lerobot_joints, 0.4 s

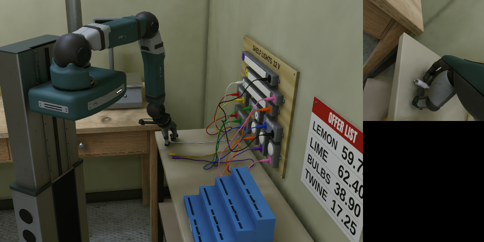R joints -78 78 99 -35 -16, 165 501 -2, 17 0 -99, -1 100 0, 13, tips 17 27 106, 17 66 108, 6 44 74. Torso joints 901. Base. Camera 879 -1002 854, -37 83 -41, 91 41 2
{"j1.pos": -77.6, "j2.pos": 78.0, "j3.pos": 98.7, "j4.pos": -34.6, "j5.pos": -16.3, "grip.pos": 13, "thumb_x.pos": 17.3, "thumb_y.pos": 27.3, "thumb_z.pos": 106.3, "index_x.pos": 17.3, "index_y.pos": 66.2, "index_z.pos": 107.6, "middle_x.pos": 6.4, "middle_y.pos": 43.5, "middle_z.pos": 74.1, "t1.pos": 900.7, "forward.pos": 0.0, "left.pos": 0.0, "turn_left.pos": 0.0}

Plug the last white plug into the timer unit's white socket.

{"j1.pos": -77.6, "j2.pos": 77.9, "j3.pos": 98.8, "j4.pos": -34.6, "j5.pos": -16.3, "grip.pos": 7, "thumb_x.pos": 17.4, "thumb_y.pos": 29.0, "thumb_z.pos": 106.3, "index_x.pos": 18.1, "index_y.pos": 58.6, "index_z.pos": 107.7, "middle_x.pos": 6.6, "middle_y.pos": 43.6, "middle_z.pos": 74.0, "t1.pos": 900.7, "forward.pos": 0.0, "left.pos": 0.0, "turn_left.pos": 0.0}
